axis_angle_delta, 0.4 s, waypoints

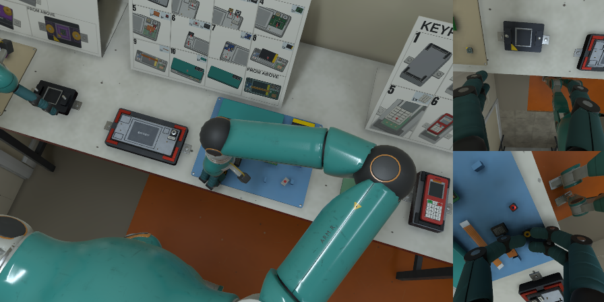R 388 -76 862, 0 0 -100, -91 41 0, 4, tips 0 -12 130, 12 11 131, -12 7 130. L 380 393 990, 1 -1 -100, 0 -100 1, 126, tips 0 75 145, 12 -74 147, -12 -74 147. Base. Camera 134 -175 1794, 31 10 -94, 29 -96 -1

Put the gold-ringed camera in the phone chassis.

right position: 0.0 0.0 0.9; rotation: -0.25 -0.96 0.08 0.1; gripper: 0.1; thumb: 0.0 0.2 -0.1; index: 0.0 -0.3 -0.1; middle: 0.0 0.0 0.0
left position: 0.0 0.0 0.0; rotation: 0.77 0.63 -0.04 0.6
base: 0.0 0.0 0.0
